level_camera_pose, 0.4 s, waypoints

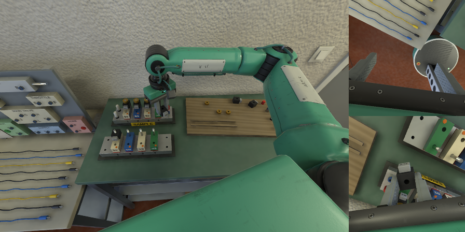R -50 403 392, 1 100 0, -79 1 -61, 29. L -533 270 77, 0 100 0, 94 0 34, 110. Base. Head -20 49. Camera 560, 0 75 66, 100 0 0
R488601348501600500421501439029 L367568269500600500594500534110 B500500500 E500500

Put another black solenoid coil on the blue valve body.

R465600336500600500401500487000
